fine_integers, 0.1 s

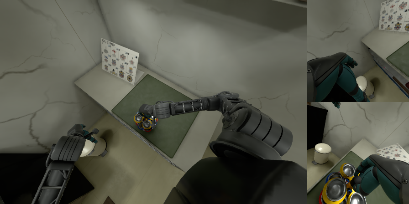R 392 -192 1011, 1 1 -100, 99 14 1, 22, tips 11 29 124, 24 64 124, 6 67 124, -10 43 55. L 526 102 1107, 0 0 -100, -100 0 0, 96, tips 15 12 123, 21 -106 124, 4 -106 125, -13 -107 122. Base. Camera 201 -48 1673, 29 -35 -89, -76 -65 0
39189,-19234,101123,-20606,-23682,-163,2204,1118,2853,12353,2352,6428,12440,610,6686,12418,-992,4309,5533,52646,10200,110674,22216,-22211,-9,9600,1504,1197,12309,2111,-10564,12424,396,-10618,12530,-1256,-10690,12154,0,0,0

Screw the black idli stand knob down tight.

39102,-19297,100720,-20724,-23556,-37,720,2455,6550,10657,2125,4898,11844,581,4943,11706,-990,4312,5526,52655,10224,110682,22214,-22209,-2,9600,1502,1195,12310,2112,-10562,12425,396,-10616,12531,-1257,-10690,12154,-19,0,0
